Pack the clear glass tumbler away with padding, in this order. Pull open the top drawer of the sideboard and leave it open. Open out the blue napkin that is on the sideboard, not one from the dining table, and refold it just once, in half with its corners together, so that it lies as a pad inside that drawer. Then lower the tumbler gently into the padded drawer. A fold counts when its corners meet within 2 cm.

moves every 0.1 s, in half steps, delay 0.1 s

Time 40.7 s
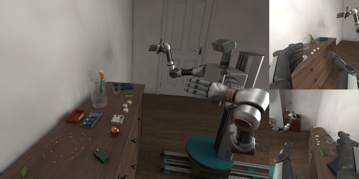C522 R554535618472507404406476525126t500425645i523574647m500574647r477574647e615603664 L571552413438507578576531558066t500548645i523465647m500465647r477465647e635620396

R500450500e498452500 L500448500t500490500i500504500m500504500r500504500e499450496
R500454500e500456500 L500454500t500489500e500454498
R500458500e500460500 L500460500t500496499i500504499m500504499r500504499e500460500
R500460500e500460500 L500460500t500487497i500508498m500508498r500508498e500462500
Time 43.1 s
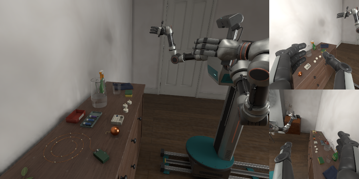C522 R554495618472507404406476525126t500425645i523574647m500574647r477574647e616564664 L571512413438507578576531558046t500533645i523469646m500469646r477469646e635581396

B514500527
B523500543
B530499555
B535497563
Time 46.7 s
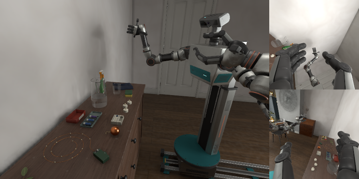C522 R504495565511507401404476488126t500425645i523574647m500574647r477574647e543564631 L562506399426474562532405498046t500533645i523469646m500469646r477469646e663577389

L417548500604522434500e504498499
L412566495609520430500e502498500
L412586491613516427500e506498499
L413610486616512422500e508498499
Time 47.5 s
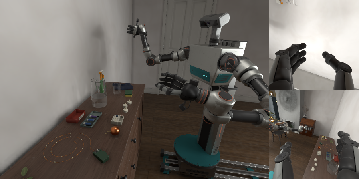C522 R504495565511507401404476488126t500425645i523574647m500574647r477574647e543564631 L527555394405487529468536413046t500533645i523469646m500469646r477469646e664575389

L509792464600458393500
L562816453581442393500
L562754481578444426500
L518656530580456468500
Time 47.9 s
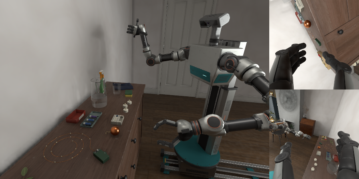C522 R504495565511507401404476488126t500425645i523574647m500574647r477574647e543564631 L533611387408538507531583453046t500533645i523469646m500469646r477469646e669571388

L484592555578464493500e488608554
L475570562573468500500e485608565
L477566566571470500500e484604573
L480564568571472500500e485598579
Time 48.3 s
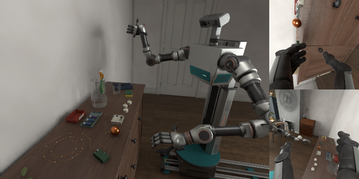C522 R504495565511507401404476488126t500425645i523574647m500574647r477574647e543564631 L530633398409540506541590516046t500533645i523469646m500469646r477469646e667592399

L482560567569472500500e486588583
L484556569564476499500e486578585
L484552571560478497500e486570585
L486546569558480496500e486560583
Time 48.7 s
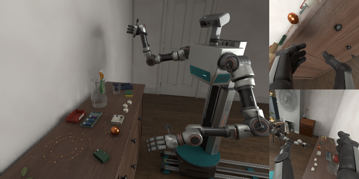C522 R504495565511507401404476488126t500425645i523574647m500574647r477574647e543564631 L525647415407537508532564570046t500533645i523469646m500469646r477469646e663615420

L487540567554482496500e487550579
L489536564550484497500e489542574
L491532562546486495500
L492526556540488496500
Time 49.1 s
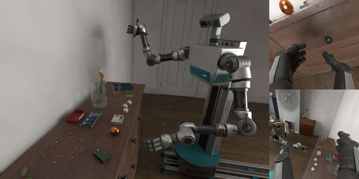C522 R504495565511507401404476488126t500425645i523574647m500574647r477574647e543564631 L523655430407536511523531592046t500533645i523469646m500469646r477469646e660624437

L493522551536490497500
L492518544532492497500
L493514537526494498500
L496510529520494497500
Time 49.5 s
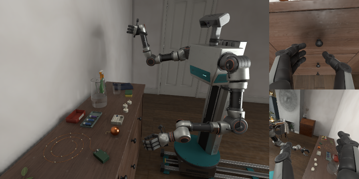C522 R504495565511507401404476488126t500425645i523574647m500574647r477574647e543564631 L521659440407534514518507598046t500533645i523469646m500469646r477469646e659628447

L499506520514496498500
L498504512508498499500
L499502506
hold
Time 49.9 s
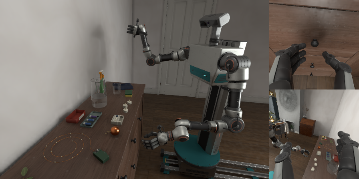C522 R504495565511507401404476488126t500425645i523574647m500574647r477574647e543564631 L521660443407534515515500599046t500533645i523469646m500469646r477469646e658629450

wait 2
Ri500503499r500503499
Ri500512495r500512495
Ri500518491r500518491
Ri500518490r500518490
Ri500518487r500518487
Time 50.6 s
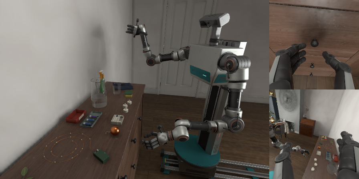C522 R504495565511507401404476488126t500425645i523587641m500574647r477587641e543564631 L521660443407534515516500599046t500533645i523469646m500469646r477469646e658629451

Ri500513490r500513490
hold
Ri500504496r500504496
Ri500502498r500502498 L498500500
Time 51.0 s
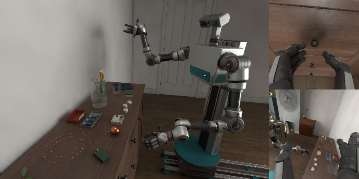C522 R504495565511507401404476488126t500424645i523600631m500574647r477600631e543564631 L521660443407534515516500599046t500533645i523469646m500469646r477469646e658629451

Ri500502498r500502498 L480504503
Ri500504496r500504496 L455510509
Ri500504496r500504496 L445512510
L445512510
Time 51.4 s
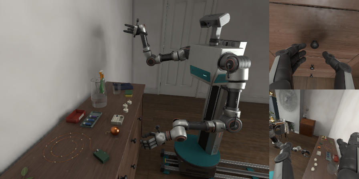C522 R504495565511507401404476488126t500424645i523600631m500574647r477600631e543564631 L516661444407534515516500599046t500533645i523469646m500469646r477469646e653629451

Ri500502498r500502498 L453512509
L461512508
L477508505
L490502501
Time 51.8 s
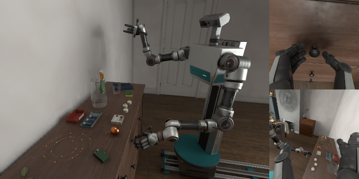C522 R504495565511507401404476488126t500424645i523600632m500574647r477600632e543564631 L505664445407534515516500599046t500533645i523469646m500469646r477469646e642629453

hold
hold
Lt500499500
Lt500493500i500506501m500506501r500506501
Lt500488500i500511501m500511501r500511501
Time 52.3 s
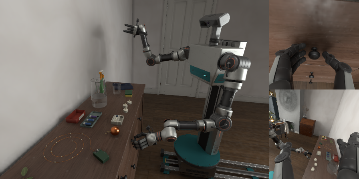C522 R504495565511507401404476488126t500424645i523600632m500574647r477600632e543564631 L504664446407534515516500599046t500533645i523469646m500469646r477469646e641628453

Lt500488500i500511500m500511500r500511500
Lt500488500i500513500m500513500r500513500
Lt500495498i500501499m500502499r500501499
Lt500483492i500504497m500508496r500504497
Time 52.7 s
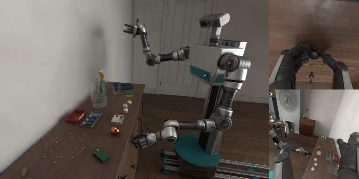C522 R504495566511507401404476488126t500424645i523600632m500574647r477600632e543564631 L504664446407534515516500599029t500524646i523482647m500477648r477482647e641629453

Lt500472486i500509495m500515493r500509495
Lt500470484i500511495m500518493r500511495
Lt500470485i500511497m500522493r500512497
Lm500524492
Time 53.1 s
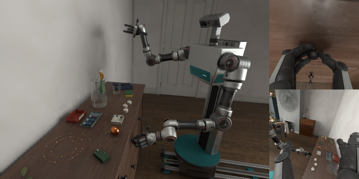C522 R504495566511507401404476488126t500424645i523600632m500574647r477600632e543564631 L504664447407534515516500599027t500520644i523490642m500475646r477485644e641629454

Lr500510497
hold
R500502500t500501500m500499500
R500522514509502505500t500507500m500494500 L515500492
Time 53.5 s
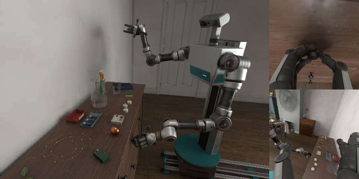C522 R504495566511507401404476488126t500424645i523600632m500574647r477600632e543564631 L504664447407534515516500599027t500520644i523495641m500475646r477486645e641629454

R499550536522506509500t500512500m500488500 L535500489
R499566551530510512500t500511500m500489500 L557500486
R502568554532510513500t500509499m500490499 L578500481t500471485m500522493r500510495
R504568552532508513500t500507499m500489499 L588500479
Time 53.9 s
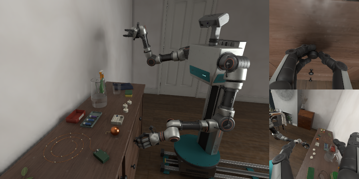C522 R502509576503526404405470489106t500437645i523600632m500560647r477600632e548565641 L513664445407534515516500599027t500519643i523495641m500475647r477485645e650630452

R501570548532508512500t500506500m500489500 L588500479
R497572551532510512500t500506500m500488500e540496569 L586500479
R498572553534510511500t500507500m500487500e545492572 L586500479500500500500
R500570553532510513500t500508500m500488500e547486570 L588500479
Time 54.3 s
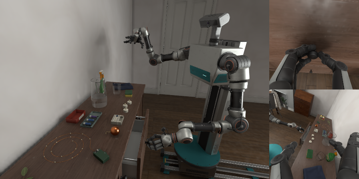C522 R502526588493548413407464488085t500443645i523600632m500546647r477600632e556566655 L532664442407534515516500599027t500519643i523495641m500474647r477485645e669628449

R499570549532508513500t500509500m500488500e548488564 L588500479
R499572549532508512500t500509500m500488500 L588500479
R499572551532510512500t500509500m500488500 L586500479
R497572551532510513500t500509500m500488500 L586500479
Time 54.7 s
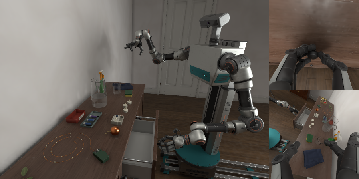C522 R501540598484564425410459485065t500451645i523600632m500534647r477600632e564565664 L548664440407534515516500599027t500519643i523495641m500474647r477485645e682624445

R499570549532510513500t500509500m500488500 L588500479
R499570549532510512500t500509500m500495500 L588500479
R499572549532510512500t500511500m500495500 L586500479
R499572549532508512500t500512500 L578500481
